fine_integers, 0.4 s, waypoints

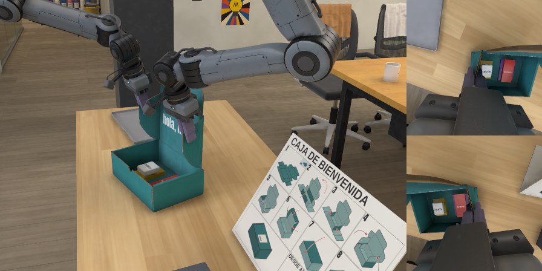R 203 -93 201, 27 -11 -96, -39 -92 0, 7. L 319 122 201, 23 -16 -96, -56 -83 0, 7. Base. Camera -766 -605 706, 82 40 -42, 44 -90 2
20325,-9277,20130,29942,-6085,4397,655,31864,12249,20108,28987,-8861,4130,655,0,0,0

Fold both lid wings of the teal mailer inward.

21047,-8028,19930,28302,-10350,4037,0,31231,10821,20108,30476,-4530,4346,42,-6,-9,4
